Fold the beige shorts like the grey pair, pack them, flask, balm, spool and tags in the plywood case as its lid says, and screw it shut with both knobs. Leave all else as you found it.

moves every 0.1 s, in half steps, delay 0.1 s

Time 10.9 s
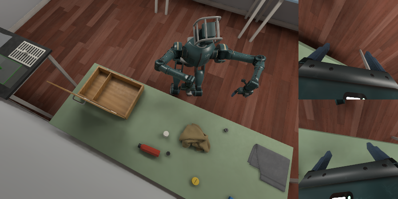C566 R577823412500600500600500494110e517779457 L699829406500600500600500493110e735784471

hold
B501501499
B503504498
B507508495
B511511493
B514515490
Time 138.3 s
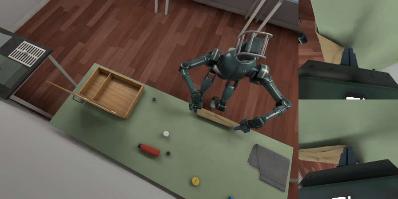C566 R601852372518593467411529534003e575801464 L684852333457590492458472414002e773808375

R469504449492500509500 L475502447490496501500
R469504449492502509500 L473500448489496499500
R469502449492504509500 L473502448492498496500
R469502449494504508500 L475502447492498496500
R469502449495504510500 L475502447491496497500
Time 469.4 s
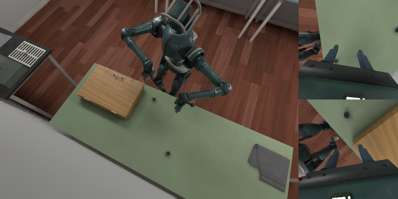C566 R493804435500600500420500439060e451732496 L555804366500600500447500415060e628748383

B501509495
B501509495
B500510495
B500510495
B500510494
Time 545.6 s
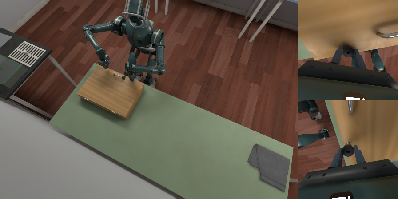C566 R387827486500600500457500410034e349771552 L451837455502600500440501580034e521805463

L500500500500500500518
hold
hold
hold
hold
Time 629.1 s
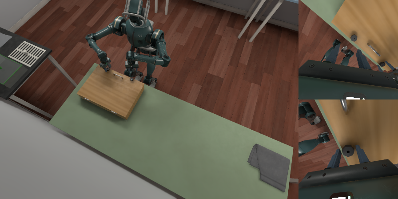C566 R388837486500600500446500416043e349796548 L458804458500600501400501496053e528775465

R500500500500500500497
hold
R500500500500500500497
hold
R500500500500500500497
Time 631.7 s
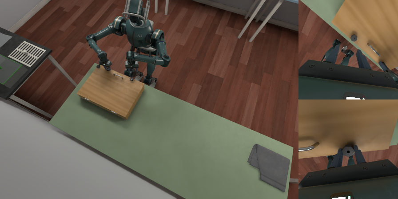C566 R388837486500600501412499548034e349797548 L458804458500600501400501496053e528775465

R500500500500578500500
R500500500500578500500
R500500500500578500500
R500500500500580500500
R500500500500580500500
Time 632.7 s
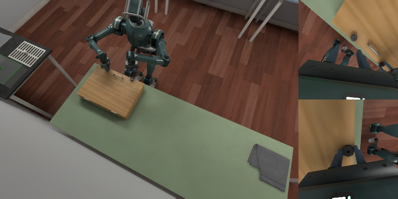C566 R388837486500600501541499591034e349799548 L458804458500600501400501496053e528775465

R500500500500534500500
hold
hold
R500500500500500500518
hold
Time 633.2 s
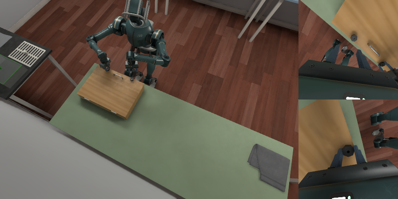C566 R388837486500600501554499584038e349799548 L458804458500600501400501496053e528775465

hold
hold
hold
hold
R500500500500478500500
R500500500500430500500
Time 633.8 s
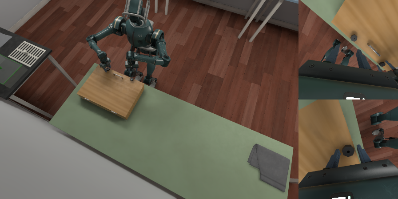C566 R388837486500600501549499587052e349799548 L458804458500600501400501496053e528775465

R500500500500394500500
R500500500500384500500
R498500501500382500500
R498500501500382500500
R500500500500382500500
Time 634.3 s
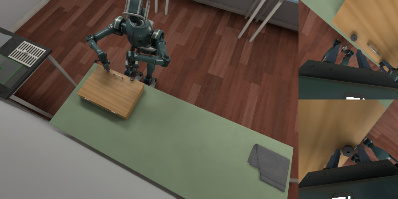C566 R388837486500600501447499585052e349798548 L458804458500600501400501496053e528775465

R502500499500382500500
R502500499500382500500
R502500499498380501500
R500500500498380501500
R500500500500382500500
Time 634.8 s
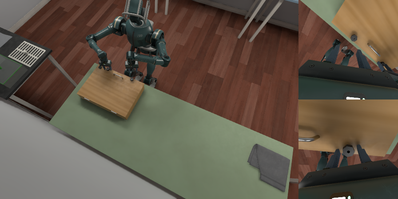C566 R388837486500600499401500489052e349798548 L458804458500600501400501496053e528775465

R500500500500382500500
R499500498500382500500
R500500500501404502500
R500500500500450500500
hold
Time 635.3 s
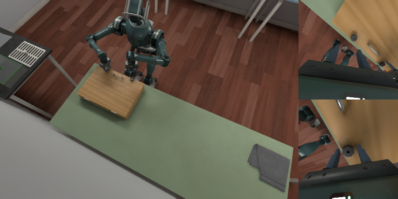C566 R388837486500600499446500416052e349797549 L458804458500600501400501496053e528775465

hold
hold
hold
R500500500500500500497
hold
R500500500500500500497
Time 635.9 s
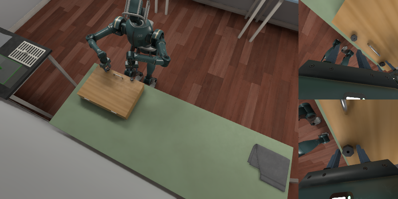C566 R388837486501600499446500416049e349797549 L458804458500600501400501496053e528775465

hold
R500500500500500500497
hold
R500500500500500500497
hold
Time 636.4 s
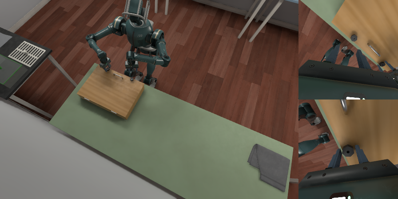C566 R388837486501600499446500416040e348797549 L458804458500600501400501496053e528775465

R500500500500500500497
hold
R500500500500500500497
hold
R500500500500502500497
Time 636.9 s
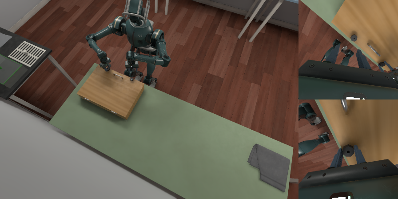C566 R388837486501600500446500416035e349797549 L458804458500600501400501496053e528775465

hold
R500500500500500500497
hold
hold
R500500500500500500497
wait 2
R500500500500514500500
R500500500500546500500
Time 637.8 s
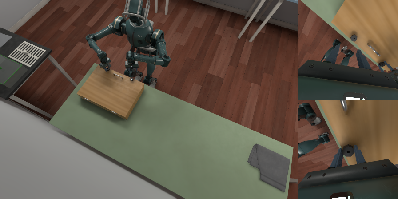C566 R388837486501600499442500418034e349797549 L458804458500600501400501496053e528775465

R500500500500570500500
R500500500500578500500
R500500500500578500500
R500500500500578500500
R500500500500580500500
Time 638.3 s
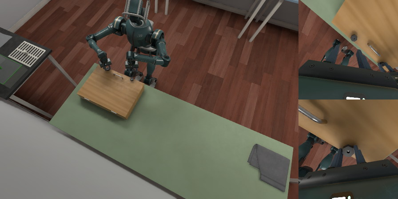C566 R388837486500600500403500476034e349798548 L458804457500600501400501496053e528775465

R500500500500580500500
R500500500500578500500
R500500500500578500500
R500500500500580500500
R500500500500580500500
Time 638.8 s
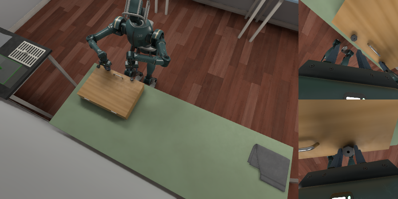C566 R388837486499600500413499549034e349799548 L458804458500600501400501496053e528775465

R500500500500578500500
R500500500500578500500
R500500500500578500500
R500500500500578500500
R500500500500580500500
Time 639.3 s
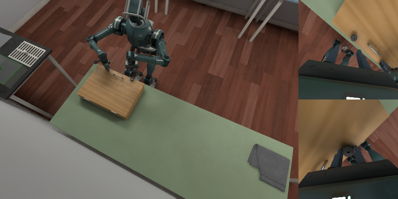C566 R388837486499600501468499595034e349800548 L458804458500600501400501496053e528775465

R500500500500580500500
R500500500500578500500
R500500500500578500500
R500500500498580501500
R500500500498564501500
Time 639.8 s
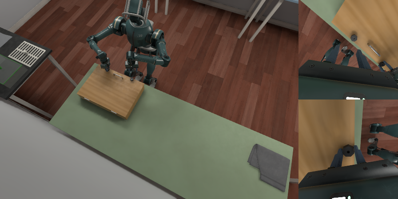C566 R388837486500600501542499591035e350801547 L458804458500600501400501496053e528775465

R500500500500532500500
R500500500500510500500
hold
hold
R500500500500500500519
hold
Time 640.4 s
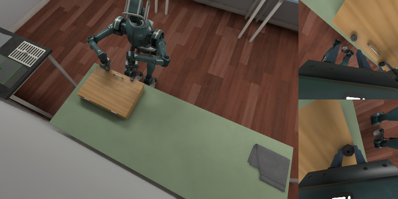C566 R388837486500600501554499584034e350801547 L458804457500600501400501496053e528775465

hold
hold
hold
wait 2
R500500500500478500500
R500500500500430500500
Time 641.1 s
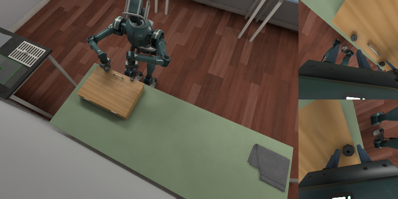C566 R388837486500600501552499585053e350801547 L458804458500600501400501496053e528775465

R498500501500394500500
R498500501500384500500
R500500500500382500500
R500500500500382500500
R500500500500382500500
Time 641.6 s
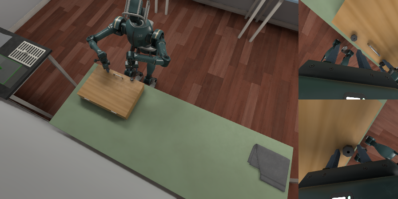C566 R388837486500600500447500585053e349800548 L458804458500600501400501496053e528775465

R500500500500382500500
R503500501500382500500
R503500501500380500500
R500500500500380500500
R500500500500382500500
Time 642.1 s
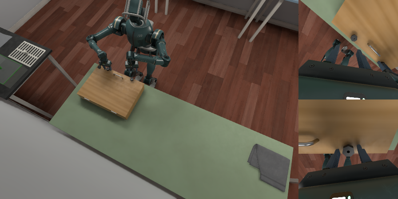C566 R388837486500600500400500500053e349799548 L458804458500600501400501496053e528775465

R500500500500382500500
R499500498500382500500
R499500498500404500500
R500500500500450500500
hold
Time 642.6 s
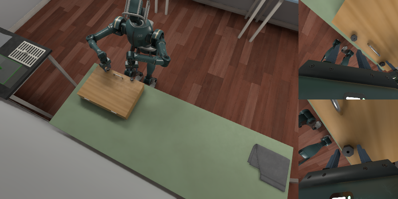C566 R388837486501600500446500416053e349798548 L458804458500600501400501496053e528775465

hold
hold
hold
R500500500500500500497
hold
R502500499500500500497
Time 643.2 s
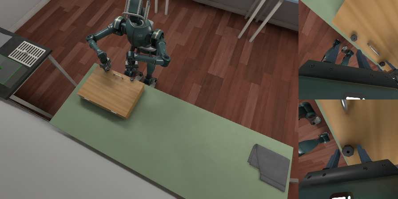C566 R388837486501600500446500416050e349798548 L458804458500600501400501496053e528775465

hold
R500500500500500500497
hold
R500500500500500500497
hold
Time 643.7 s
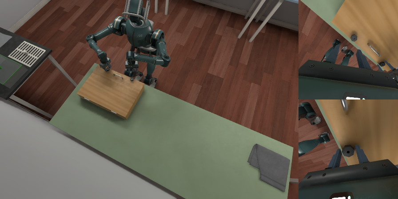C566 R388837486501600500446500416041e349798548 L458804458500600501400501496053e528775465

R500500500500500500497
hold
R500500500500500500497
hold
R500500500500500500497
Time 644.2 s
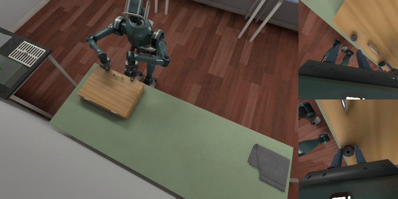C566 R388837486501600500446500416035e349798548 L458804457500600501400501496053e528775465

hold
R501500502500500500497
hold
R500500500500500500497
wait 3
R500500500500516500500
R500500500500546500500
R500500500500570500500
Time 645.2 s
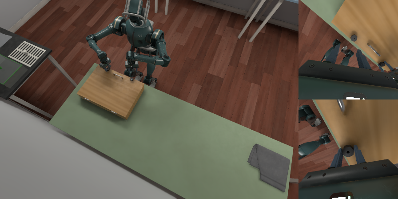C566 R388837485501600500434500425034e349798548 L458804457500600501400501496053e528775465

R499500503500580500500
R498500501500580500497
R499500498498580501500
R499500498498582501500
R497500499500582500500
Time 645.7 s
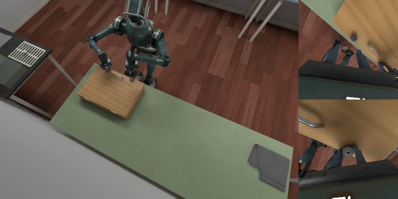C566 R388837486500600500401500490034e349799548 L458804458500600501400500496053e528775465

R497500499500580500500
R500500500500472500500
hold
R501500502500476500500
hold
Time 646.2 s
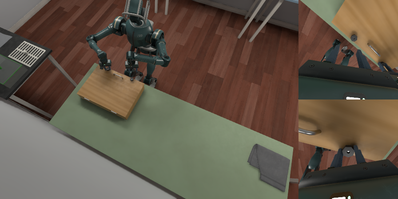C566 R388837486501600500400501493034e349799548 L458804457500600501400501496053e528775465

hold
R500500500500500500518
hold
hold
hold
hold
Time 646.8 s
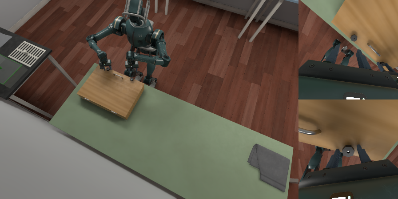C566 R388837486501600500400501493052e349799548 L458804458500600501400501496053e528775465

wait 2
R500500500500482500500
R500500500500446500500
R502500499500420500500
R502500499500410500500
R500500500500426500500
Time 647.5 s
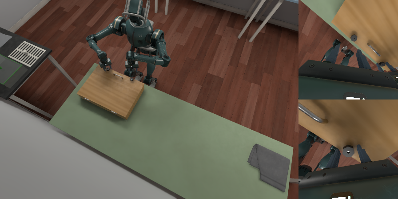C566 R388837486501600500417501444052e349799548 L458804458500600501400501496053e528775465

R500500500500462500500
hold
hold
R500500500500500500500
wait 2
R500500500500500500493
hold
R500500500500500500493
